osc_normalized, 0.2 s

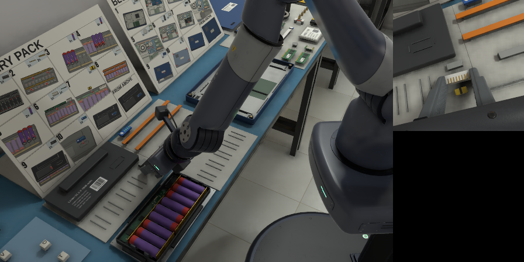R 556 -27 17, 52 -37 -77, -58 -81 0, 35. Camera 464 591 687, -2 -74 -68, -100 4 -1

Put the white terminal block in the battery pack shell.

[-0.001, 0.002, 0.004, 0.000, 0.000, 0.000, 0.98]
